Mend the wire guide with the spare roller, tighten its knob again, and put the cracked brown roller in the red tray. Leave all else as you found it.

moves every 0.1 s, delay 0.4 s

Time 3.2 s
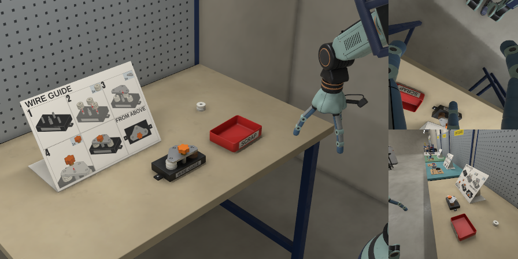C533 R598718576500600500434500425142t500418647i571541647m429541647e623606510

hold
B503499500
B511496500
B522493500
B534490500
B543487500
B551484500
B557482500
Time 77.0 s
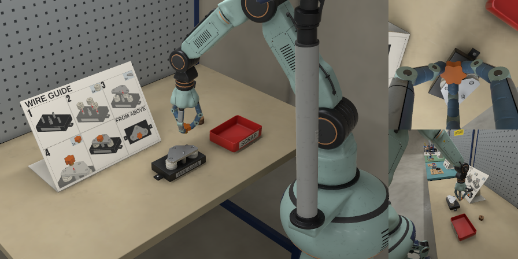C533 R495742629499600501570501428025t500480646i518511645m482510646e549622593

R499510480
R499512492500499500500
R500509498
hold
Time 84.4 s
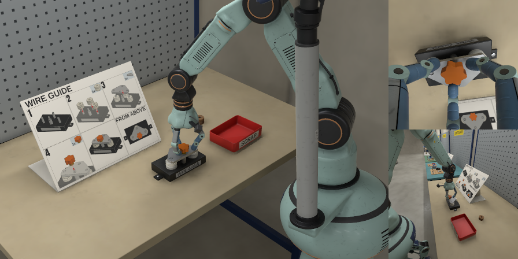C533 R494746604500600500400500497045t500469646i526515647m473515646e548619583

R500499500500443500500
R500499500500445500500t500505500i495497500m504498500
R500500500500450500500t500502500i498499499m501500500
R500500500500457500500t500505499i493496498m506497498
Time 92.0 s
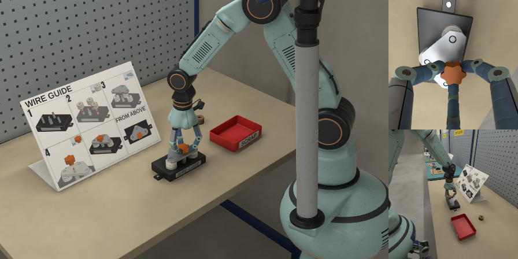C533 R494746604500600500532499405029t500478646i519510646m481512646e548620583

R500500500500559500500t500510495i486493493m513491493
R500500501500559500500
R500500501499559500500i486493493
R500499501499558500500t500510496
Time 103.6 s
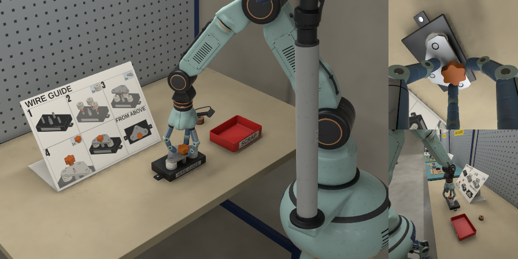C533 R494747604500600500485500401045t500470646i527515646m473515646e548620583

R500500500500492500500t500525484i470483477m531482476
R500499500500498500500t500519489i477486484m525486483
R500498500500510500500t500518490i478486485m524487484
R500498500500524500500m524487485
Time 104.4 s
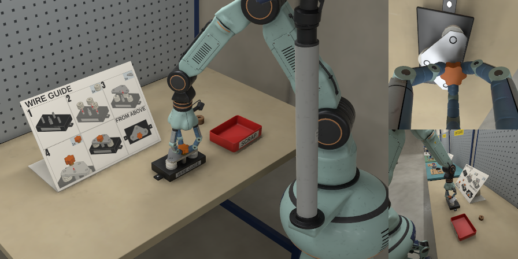C533 R494747604500600500533500406024t500480644i517510644m482510644e547620584

R500498500500557500500t500525485i470481476m532481475
R500498500500557500500t500526484i468481474m533481473
R500498500499556500500
R500498500499556500500
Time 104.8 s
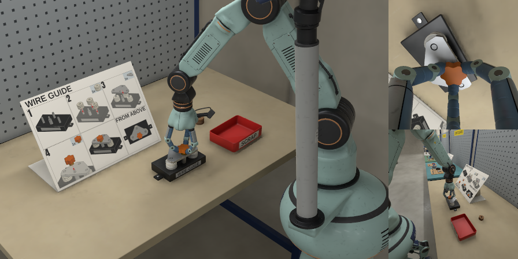C533 R494747604500600500461500408024t500480644i517510644m482510644e547620584

R500498501500556500500
R500498500500556500500
R500498500500557500500
R500498501500557500500
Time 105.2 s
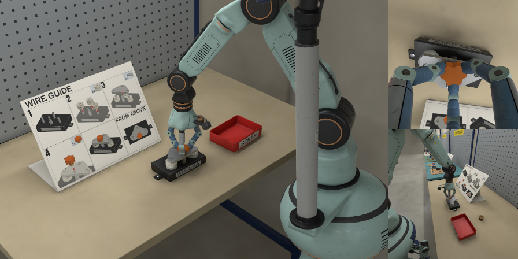C533 R494747604500600500405500468024t500481644i518510644m483510644e547620584

R500498501500557500500m531480474
R500498501500556501500
R500498501500556501500
R500498501500556500500
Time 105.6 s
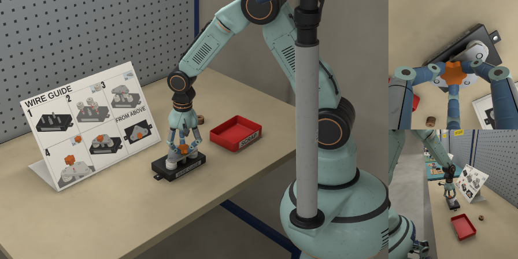C533 R494747604500600500413500549024t500480644i518509644m483510644e547620584

R500498501500556500500
R500498501500556500500
R501498501500556500500
R501498501500556500500
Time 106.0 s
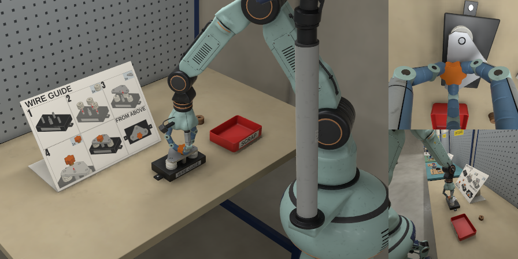C533 R494748604500600500478500598024t500480644i518509644m483510644e547620584

R501498501500556500500
R500498501500554500500
R500498501500549500500
R500498501500541500500
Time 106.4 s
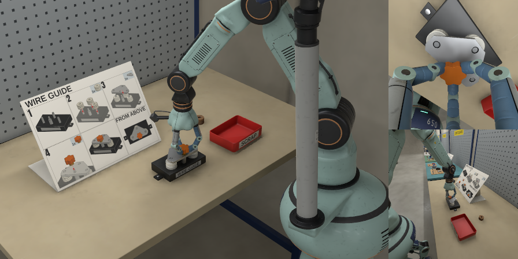C533 R494748604500600500549500587024t500480644i517509644m483510644e547620584

R500498501500532500500i466484474m529478474
R501498502500524500500i464485474m527476475
R501498503500514500500i462487474m525474476
hold
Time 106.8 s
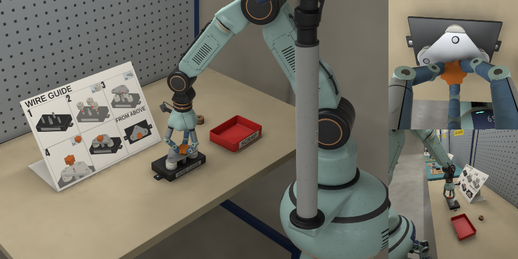C533 R494748603500600500598500520024t500480644i520507644m485512644e547620584

Ri461488473m523473476
hold
Rt500521489i470488481m521480482
Rt500508497i488497496m507492496
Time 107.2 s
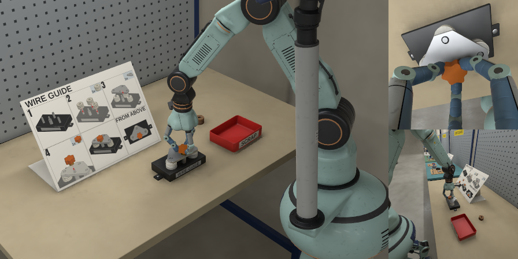C533 R493748603500600500600500492025t500480644i522505644m488513644e547620583

Rt500499500i501500500m499501500
Rt500497500i502501500m498501500
Rt500496500i504502500m496502500
Rt500494500i504506501m491501501
Rt500493500i503507501m489501501
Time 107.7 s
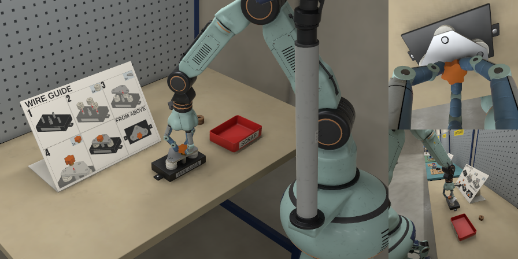C533 R494748603500600500600500492026t500479645i522505644m487514644e547620583

Rt500494501i501506501m492500501
Rt500498501i501504501
Rt500501501m499499501
hold
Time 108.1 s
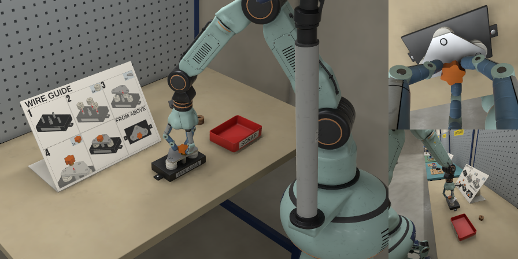C533 R494747604500600500600500491036t500473645i526508645m481516645e547620584

hold
Ri500501500
R500499500
R500491500
R500483502
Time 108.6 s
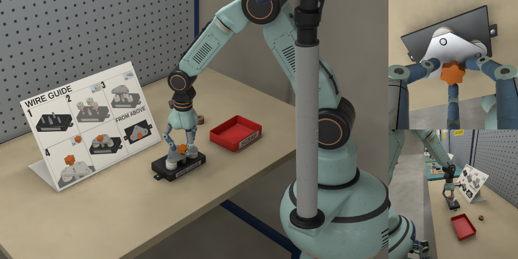C533 R494747604500600500600500491045t500469647i527515646m473515647e547620584

R502480513
R505481526
R507488540500499500500
R509498550500498500500
R510505555500497500500
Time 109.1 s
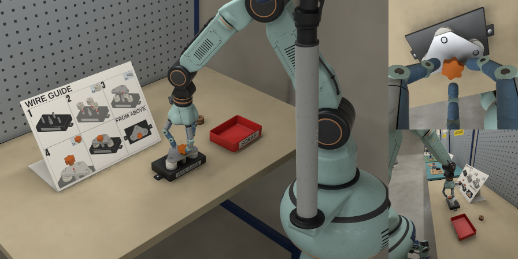C533 R494742605500600500600500491045t500469647i527515646m474515647e550618583

R510507555501497500500
R510508554501497500500
R509509553501496500500
R509511554501496500500
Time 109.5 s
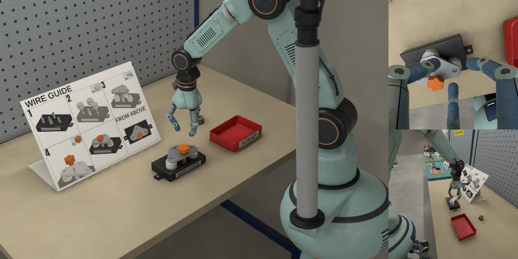C533 R497738620500600499600500492045t500469647i527515646m474515647e553618588

R510512554501496500500
R510514553501496500500
R509515550501496500500
R508517544501496500500
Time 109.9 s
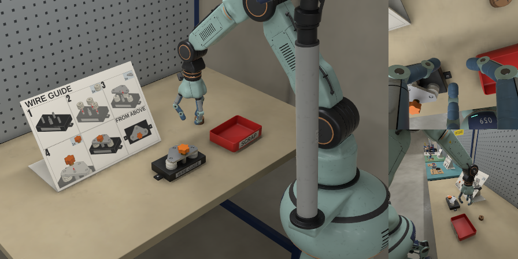C533 R501742646500600499600500498045t500469647i527515646m474515647e551624599

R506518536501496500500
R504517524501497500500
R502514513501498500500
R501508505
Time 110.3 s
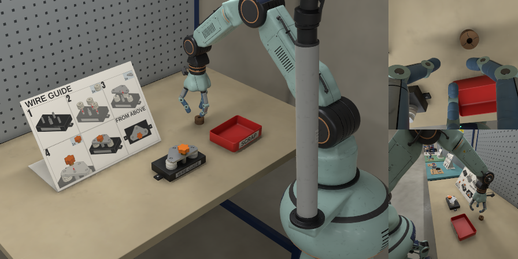C533 R506748668500600499600500504045t500469647i527515646m474515647e549634612

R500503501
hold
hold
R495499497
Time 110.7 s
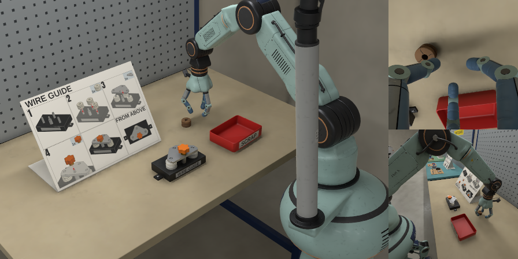C533 R507755677500600499600500508045t500469647i527515646m474515647e548642620

R488498495
R481497492
R476497490
R474497490
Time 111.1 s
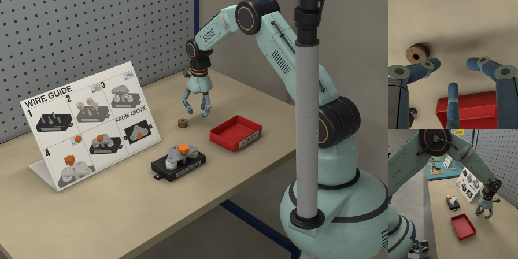C533 R507755677500600500600500508045t500469647i527515646m474515647e548642620

R476499490500500501500
R483503493
R490505496
R495504499
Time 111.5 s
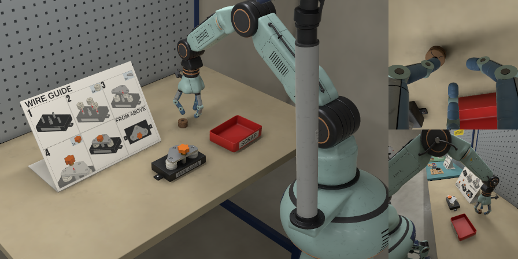C533 R498754674500600500600500508045t500469647i527515646m474515647e545643618

hold
hold
hold
R501505500
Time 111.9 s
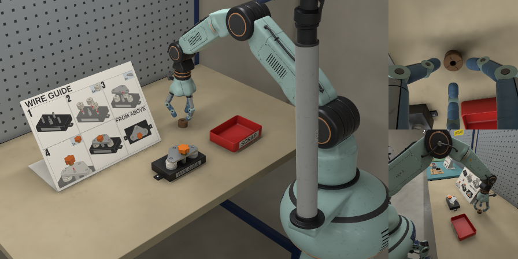C533 R492755671500600500600500508045t500469647i527515646m474515647e541645617

R501511500
R501516501
R500517501t500506500i495497500m505497500
R500514500t500502500i499499500m502499500
R500510500t500505498i494496498m507496497
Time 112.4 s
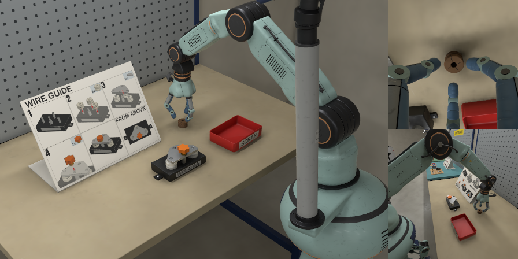C533 R492756671499600500600501508045t500469647i527515646m474515647e541646617

R500504500t500505500i496498500m505497500
Rt500504501m503498501
Rt500499501i501501501m499501501
Rt500503498i495497498m505497497
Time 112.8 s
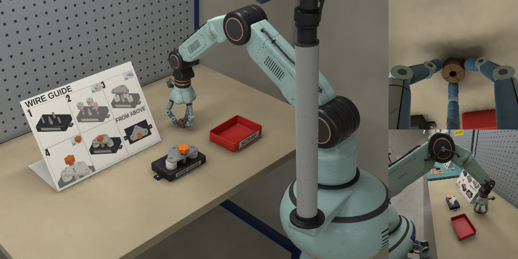C533 R492763671500600500600500508039t500473647i524514646m476514647e539650619

Rt500508496i489494495m511494494
Rt500510495i486492493m513492493
R500499500t500509496i487493494
R501494500
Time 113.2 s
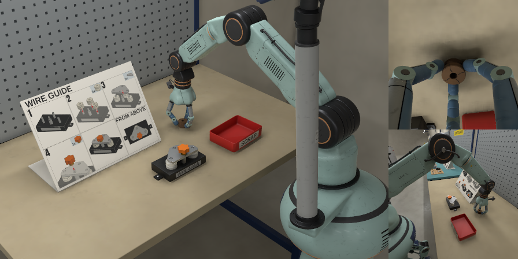C533 R492764671499600500600501508034t500475647i522513647m479512647e539650619

R502487499m511493495
R510480497500498499500
R520475494500497499500
R532474489500496500500
